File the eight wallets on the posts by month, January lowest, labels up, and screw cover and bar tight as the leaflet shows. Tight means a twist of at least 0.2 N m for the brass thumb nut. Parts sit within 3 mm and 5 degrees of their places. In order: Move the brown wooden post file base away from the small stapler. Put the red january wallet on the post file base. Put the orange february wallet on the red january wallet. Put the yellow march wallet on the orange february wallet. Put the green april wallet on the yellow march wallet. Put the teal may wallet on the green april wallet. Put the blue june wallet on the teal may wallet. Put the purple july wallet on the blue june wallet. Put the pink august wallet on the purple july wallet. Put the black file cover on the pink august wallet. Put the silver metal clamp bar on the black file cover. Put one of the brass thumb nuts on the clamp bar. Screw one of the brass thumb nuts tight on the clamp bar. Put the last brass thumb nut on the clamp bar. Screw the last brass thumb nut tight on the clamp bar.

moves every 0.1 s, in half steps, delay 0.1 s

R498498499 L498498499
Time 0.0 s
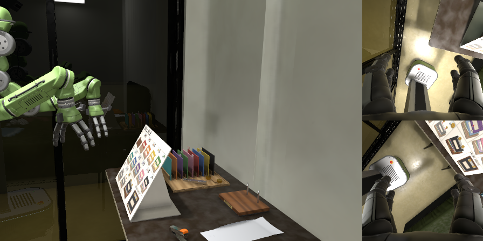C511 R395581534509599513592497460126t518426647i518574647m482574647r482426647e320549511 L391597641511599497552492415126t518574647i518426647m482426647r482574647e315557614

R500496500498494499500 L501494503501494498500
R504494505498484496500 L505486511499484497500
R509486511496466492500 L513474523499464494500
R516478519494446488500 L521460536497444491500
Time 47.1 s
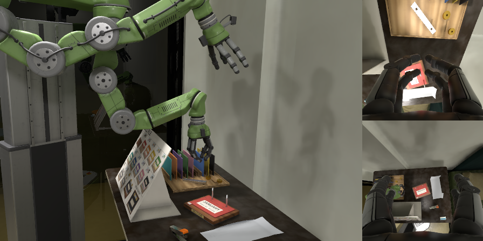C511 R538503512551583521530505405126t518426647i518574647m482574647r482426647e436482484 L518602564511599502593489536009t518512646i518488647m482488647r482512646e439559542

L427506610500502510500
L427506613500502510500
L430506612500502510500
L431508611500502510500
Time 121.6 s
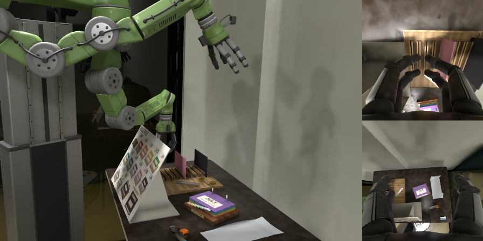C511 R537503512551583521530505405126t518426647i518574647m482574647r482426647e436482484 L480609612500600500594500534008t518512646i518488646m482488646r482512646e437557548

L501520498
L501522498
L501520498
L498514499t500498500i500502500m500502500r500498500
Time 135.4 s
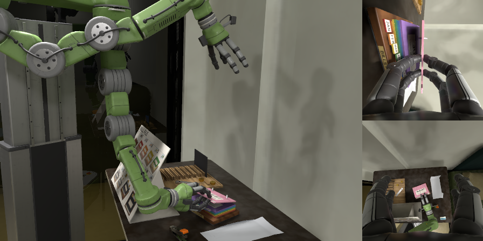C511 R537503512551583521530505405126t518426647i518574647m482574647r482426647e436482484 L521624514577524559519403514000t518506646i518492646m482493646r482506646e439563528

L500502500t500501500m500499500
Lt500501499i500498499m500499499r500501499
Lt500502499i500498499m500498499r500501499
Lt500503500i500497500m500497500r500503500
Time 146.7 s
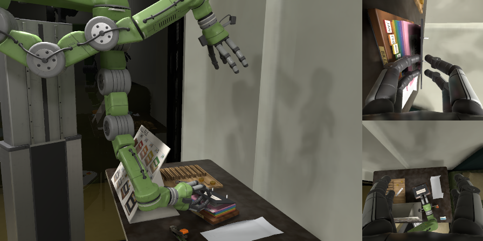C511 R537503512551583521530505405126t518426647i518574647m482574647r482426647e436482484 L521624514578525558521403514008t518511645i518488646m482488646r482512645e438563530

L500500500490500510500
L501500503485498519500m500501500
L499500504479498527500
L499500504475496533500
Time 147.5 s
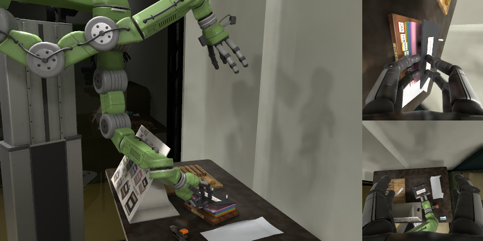C511 R537503512551583521530505405126t518426647i518574647m482574647r482426647e436482484 L520625513560565547552424540007t518511645i518489646m482489646r482512645e433563539

L481468485485500519500t500503501i500497500m500495500r500503501
L501452496486502517500t500510501i500490500m500489500r500509501
L523442509488504518500t500511501i500489501m500489500r500510501
L539440532486506520500
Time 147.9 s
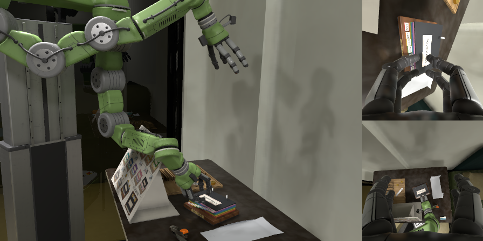C511 R537503512551583521530505405126t518426647i518574647m482574647r482426647e436482484 L518618511550578538562437547018t518517646i518483646m482483646r482517646e432562541

L544442552484506520500r500504500
L536448575480502525500
L521456592477500530500
L510464606475498533500
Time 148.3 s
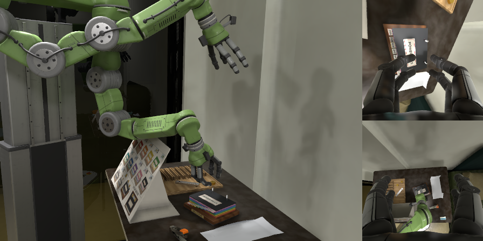C511 R537503512551583521530505405126t518426647i518574647m482574647r482426647e436482484 L526607523536590524573457553029t518523647i518478647m482477646r482522646e433561539

L501470612475494533500
L492478611477488530500
L481490606480482525500
L469504598488474518500
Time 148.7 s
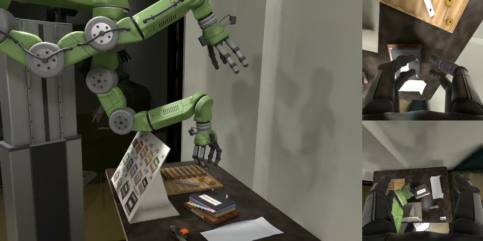C511 R537503512551583521530505405126t518426647i518574647m482574647r482426647e436482484 L526602546513599507577486563029t518523647i518477647m482477646r482523646e441558540

L461512592494466513500
L454518588496462509500
L454520585497462508500
L458520575498466506500
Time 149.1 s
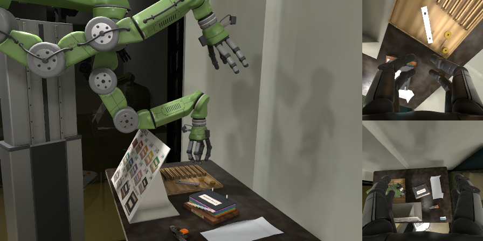C511 R537503512551583521530505405126t518426647i518574647m482574647r482426647e436482484 L518605566504600501560497580029t518523647i518477647m482477646r482523646e443558543

L465518566500470507500
L474512548501478506500
L484506528501486503500
L489502512
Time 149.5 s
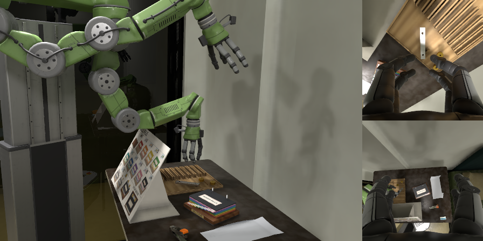C511 R537503512551583521530505405126t518426647i518574647m482574647r482426647e436482484 L511608579500600500542500591029t518523647i518477647m482477646r482523646e442558545

hold
hold
hold
hold
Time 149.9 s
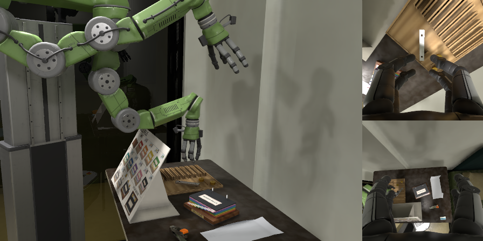C511 R537503512551583521530505405126t518426647i518574647m482574647r482426647e436482484 L511608579500600500542500591029t518523647i518477647m482477646r482523646e442558545

R496490499e502488501 L497490501e502492501
R496478499e502478501 L497480501e502480501
R496472499e502474501 L497476501e502476501
R496484499 L497484498e502484501
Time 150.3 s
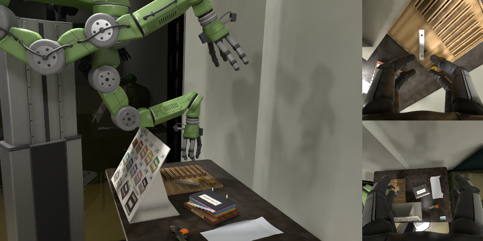C511 R538500512551583521530505405126t518426647i518574647m482574647r482426647e436480484 L511606579500600500542500591029t518523647i518477647m482477646r482523646e442556545

hold
hold
L499498502
hold
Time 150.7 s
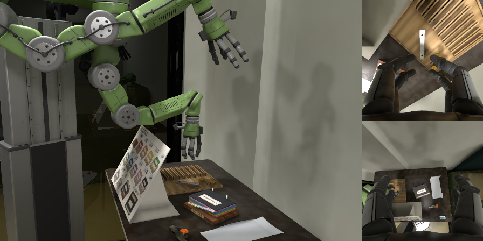C511 R537499512551583521530505405126t518426647i518574647m482574647r482426647e436478484 L511605579500600500542500591029t518523647i518477647m482477646r482523646e442554545

hold
hold
L500498500 B500499500
L503498502 B499497500
L506498502 B498496500
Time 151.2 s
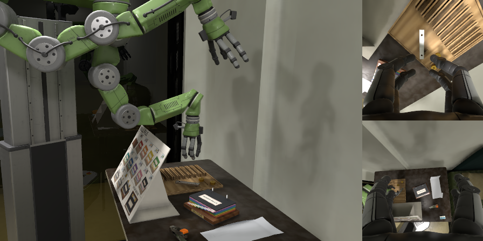C511 R537499512551583521530505405126t518426647i518574647m482574647r482426647e436478484 L511605579500600500542500591029t518523647i518477647m482477646r482523646e442554545

L508498503 B497495500
L511496505 B496493500
L515496506 B495492500
L515498506 B495491500
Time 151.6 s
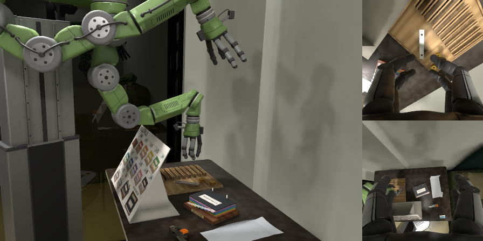C511 R535499511551583521530505405126t518426647i518574647m482574647r482426647e434478483 L511605579500600500542500591029t518523647i518477647m482477646r482523646e442554545

L517498507 B495490500
L522498508 B494489500
L524496507 B493488500
L524498507 B493488500
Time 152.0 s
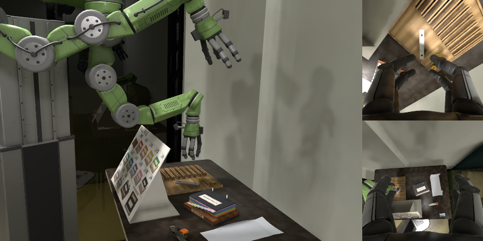C511 R530499509551583521530505405126t518426647i518574647m482574647r482426647e429478481 L511605579500600500542500591029t518523647i518477647m482477646r482523646e442553546

L523498509 B493487500
R494498501 L526496511 B493486500
L528496509 B492486500
L529498508 B492486500
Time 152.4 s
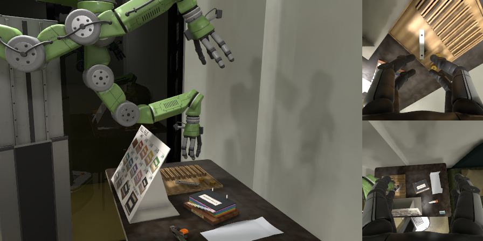C511 R524499508551583521530505405126t518426647i518574647m482574647r482426647e423478479 L511605579499600500542500591029t518523647i518477647m482477646r482523646e442552546

L528498509 B492485500
L529496510 B492485500
L529496510 B492485500
L528498509 B492485500
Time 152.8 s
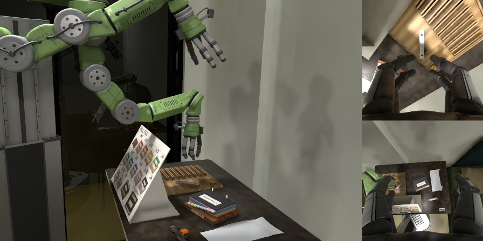C511 R518499505551583521530505405126t518426647i518574647m482574647r482426647e416478477 L511605579499600500542500591029t518523647i518477647m482477646r482523646e441550547

L528498509 B492486500
L528496509 B492486500
L526498511 B492487500
L526498508 B493487500
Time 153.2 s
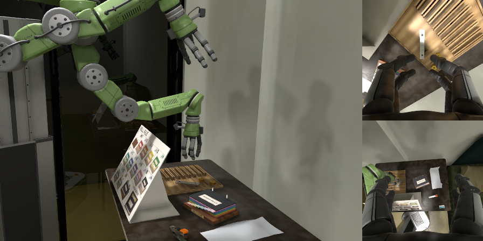C511 R511499503551583521530505405126t518426647i518574647m482574647r482426647e409478475 L511605579499600500542500591029t518523647i518477647m482477646r482523646e441547547

L522496508 B494488500
L520496506 B494488501
L520496506 B494490500
L518498505 B495491500
